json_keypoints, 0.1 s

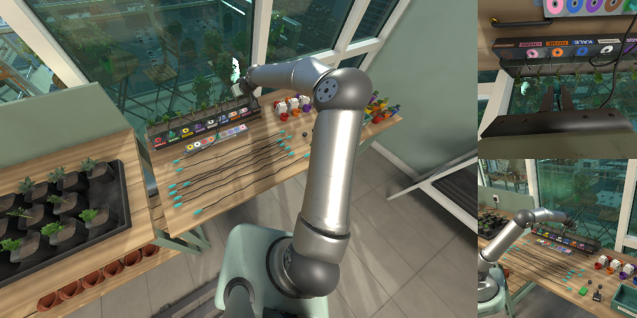R 705 319 178, 48 44 -75, -68 74 0, 13. Base. Head 11 56. Camera 2 164 669, 55 11 -83, 20 -98 0
{"arm": {"points": [647.4, 266.0, 268.3, 716.6, 307.1, 177.7, 694.1, 331.5, 177.7]}, "base": [0.0, 0.0, 0.000], "head": [0.200, 0.977]}

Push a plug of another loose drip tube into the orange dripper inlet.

{"arm": {"points": [640.5, 276.1, 215.0, 712.1, 321.0, 129.3, 699.4, 336.6, 129.2]}, "base": [-0.1, 0.0, 0.000], "head": [0.203, 0.976]}
